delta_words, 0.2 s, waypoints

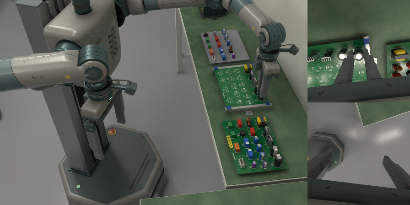R -177 773 683, 0 100 0, -37 0 -93, 128. L 347 973 1052, 0 100 0, 8 0 -100, 24. Base. Camera 1039, -5 69 72, 100 7 0

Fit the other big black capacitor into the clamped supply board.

R right 0 tipaway 0 L down 4 away 1 tipaway 0 close 24 B500500500
